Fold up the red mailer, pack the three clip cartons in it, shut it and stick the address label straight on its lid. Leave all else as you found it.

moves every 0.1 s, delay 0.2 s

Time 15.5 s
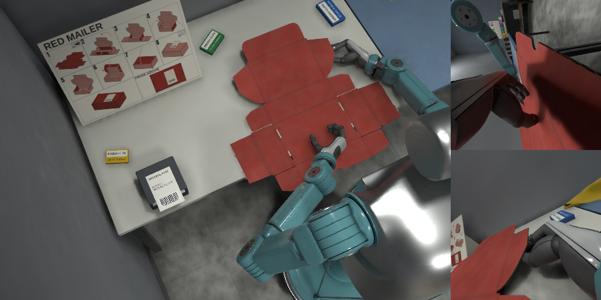C571 R588831451405526484481490598000t514542623i521551625m504549625e665799374 L580833382471558576410509458045t512484624i519423625m504423625e525799282

Li503500500
Rt504519492i497486494m500494497 Lt507499500
Rt504522490i496485493m500493496 Lt508499500
R495499498500501500500t504526486i495482491m501491495 Li503500500
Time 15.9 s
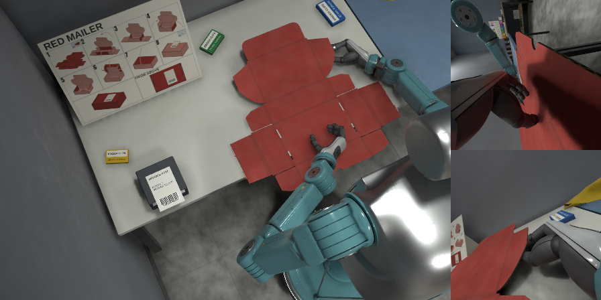C571 R588831451405526484481490598000t514545623i524549624m504549624e665799374 L580833382471558576409510459046t512484624i519423625m504423625e525799282

R488496495500502501500t505528484i495480489m502490494e499502495 Lt508498500i504500500
R485492493504500501500t507530481i497476486m502488493 Lt509498500i504500501
R488489494512496500500t507532480i497475485
R492487494516493499500i497477486 Lt509497500
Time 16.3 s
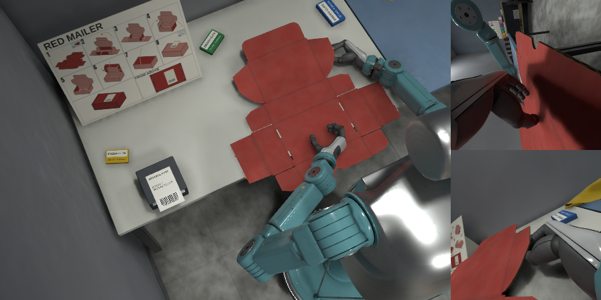C571 R585830450404525485482489598000t512549621i521548624m502549624e665799373 L580833382471557577410509459046t513484624i521423625m504423625e525799282

R494485494518492499500t508530481
R495485494518492500500t507522487i498484491m503491495
R495486494518491500500t506521488 Lt510497501
R494487493518491500500t507524487i498483491 Lt510496501i503499501
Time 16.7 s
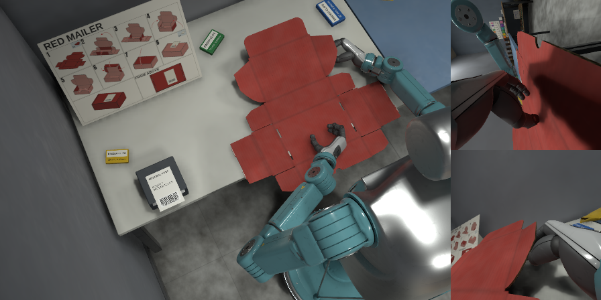C571 R583824447406530483473468591000t512550621i521546624m502549624e663799373 L580832382471557577409510459046t513484624i521424625m504423625e525799282

R494488494518491500500t507530481i497478487m501487493
R494489494518491500500t507529482i497479487m501488493 Lt510496500
R494491494518490500500t507527483i497480488 Lt511496500
R494491494518490500500t507528483i497480488 Li503498500
